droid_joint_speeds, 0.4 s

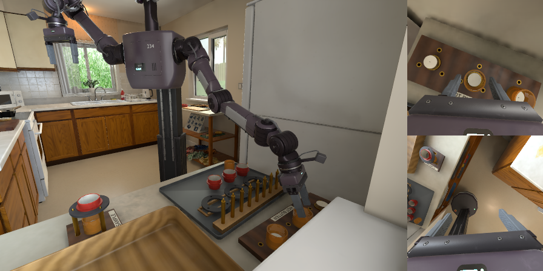R joints -8 139 37 122 -75 51 150, 374 -237 542, 0 0 -100, 0 -100 0, 110. L joints 23 30 33 41 0 -56 28, 460 706 75, 14 36 -92, 93 -36 1, 65. Torso joints 900. Base. Camera 1059 557 452, -93 -27 -26, -27 96 -1

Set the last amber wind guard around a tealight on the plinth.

[-0.01, 0.00, 0.00, 0.00, 0.00, 0.00, 0.00, 0.00, -0.46, -0.21, 0.17, 1.00, -0.07, -0.55, 0.17, 0.36, 0.001, 0.000, 0.000, 0.000]
